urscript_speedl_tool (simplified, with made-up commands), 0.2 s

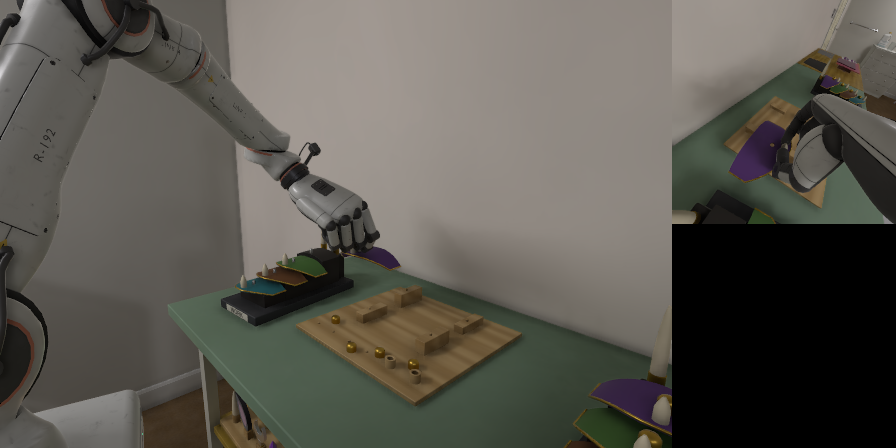R 38 246 812, 26 93 24, 75 -4 -66, 0, tips 25 50 154, 26 79 157, 9 64 89, -14 60 79, -31 59 72. Camera 379, 0 22 98, 100 1 0

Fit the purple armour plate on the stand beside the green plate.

speedl(in_tool([-0.023, -0.194, -0.112, 0.03, 0.00, -0.06]), a=5)
rq_move(255)
set_thumb([0.000, 0.000, 0.000])
set_index([0.000, 0.000, 0.000])
set_middle([0.000, 0.000, 0.000])
set_ring([0.000, 0.000, 0.000])
set_little([0.000, 0.000, 0.000])
